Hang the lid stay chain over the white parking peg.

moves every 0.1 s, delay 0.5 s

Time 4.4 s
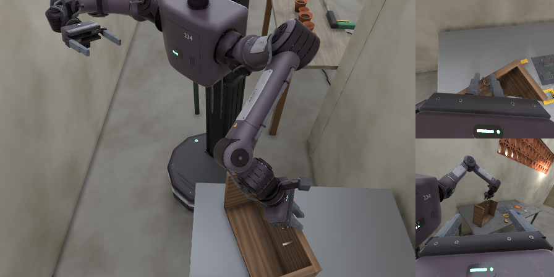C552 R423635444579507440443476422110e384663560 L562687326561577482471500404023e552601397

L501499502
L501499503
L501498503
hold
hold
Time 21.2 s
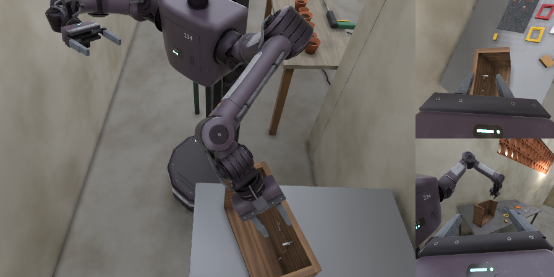C552 R423635444579507440443476422110e384663560 L544675317551578464414541469051e547595401

hold
hold
hold
hold
hold
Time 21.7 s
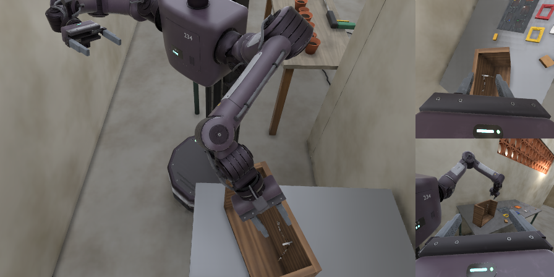C552 R423635444579507440443476422110e384663560 L544675317551578464414541469051e547595401

done
